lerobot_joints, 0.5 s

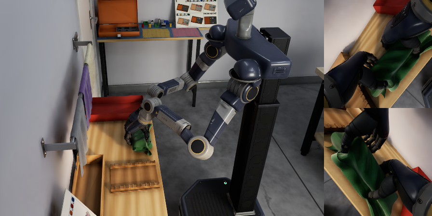R joints 40 33 -79 92 21 -61 23, 507 -58 15, 0 6 -100, 93 36 2, 77, tips 15 0 125, 21 92 126, 4 92 125, -13 92 122, -27 92 108. L joints 25 46 -72 87 30 -78 29, 508 50 47, -17 8 -98, -92 34 19, 65, tips 20 -6 125, 20 -89 125, 3 -84 126, -13 -79 122, -28 -79 109. Torso joints 593. Base. Camera 557 1322 1057, -11 -83 -54, -99 12 1
{"right_j1.pos": 40.0, "right_j2.pos": 33.3, "right_j3.pos": -78.6, "right_j4.pos": 92.1, "right_j5.pos": 21.5, "right_j6.pos": -61.2, "right_j7.pos": 23.4, "right_grip.pos": 80, "right_thumb_x.pos": 15.3, "right_thumb_y.pos": 0.0, "right_thumb_z.pos": 124.6, "right_index_x.pos": 20.8, "right_index_y.pos": 91.5, "right_index_z.pos": 125.7, "right_middle_x.pos": 4.2, "right_middle_y.pos": 91.7, "right_middle_z.pos": 125.5, "right_ring_x.pos": -12.6, "right_ring_y.pos": 92.5, "right_ring_z.pos": 122.0, "right_little_x.pos": -27.3, "right_little_y.pos": 92.1, "right_little_z.pos": 108.2, "left_j1.pos": 25.4, "left_j2.pos": 46.2, "left_j3.pos": -72.0, "left_j4.pos": 87.4, "left_j5.pos": 30.4, "left_j6.pos": -78.5, "left_j7.pos": 29.2, "left_grip.pos": 68, "left_thumb_x.pos": 19.8, "left_thumb_y.pos": -6.4, "left_thumb_z.pos": 125.0, "left_index_x.pos": 19.6, "left_index_y.pos": -89.3, "left_index_z.pos": 125.4, "left_middle_x.pos": 3.4, "left_middle_y.pos": -84.4, "left_middle_z.pos": 125.9, "left_ring_x.pos": -12.5, "left_ring_y.pos": -78.8, "left_ring_z.pos": 121.6, "left_little_x.pos": -27.6, "left_little_y.pos": -78.7, "left_little_z.pos": 109.3, "t1.pos": 593.5, "forward.pos": 0.0, "left.pos": 0.0, "turn_left.pos": 0.0}

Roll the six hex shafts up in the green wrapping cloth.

{"right_j1.pos": 39.7, "right_j2.pos": 33.7, "right_j3.pos": -79.6, "right_j4.pos": 91.7, "right_j5.pos": 21.0, "right_j6.pos": -60.2, "right_j7.pos": 24.6, "right_grip.pos": 64, "right_thumb_x.pos": 13.9, "right_thumb_y.pos": 7.9, "right_thumb_z.pos": 124.9, "right_index_x.pos": 20.7, "right_index_y.pos": 91.4, "right_index_z.pos": 125.7, "right_middle_x.pos": 4.2, "right_middle_y.pos": 91.9, "right_middle_z.pos": 125.5, "right_ring_x.pos": -12.6, "right_ring_y.pos": 92.7, "right_ring_z.pos": 122.0, "right_little_x.pos": -26.8, "right_little_y.pos": 92.9, "right_little_z.pos": 107.7, "left_j1.pos": 24.2, "left_j2.pos": 47.3, "left_j3.pos": -71.9, "left_j4.pos": 87.5, "left_j5.pos": 30.5, "left_j6.pos": -80.0, "left_j7.pos": 29.5, "left_grip.pos": 53, "left_thumb_x.pos": 17.0, "left_thumb_y.pos": -36.8, "left_thumb_z.pos": 121.0, "left_index_x.pos": 20.1, "left_index_y.pos": -69.3, "left_index_z.pos": 124.4, "left_middle_x.pos": 4.3, "left_middle_y.pos": -71.7, "left_middle_z.pos": 123.5, "left_ring_x.pos": -12.6, "left_ring_y.pos": -79.4, "left_ring_z.pos": 121.6, "left_little_x.pos": -27.6, "left_little_y.pos": -78.3, "left_little_z.pos": 109.4, "t1.pos": 594.0, "forward.pos": 0.0, "left.pos": 0.0, "turn_left.pos": 0.0}
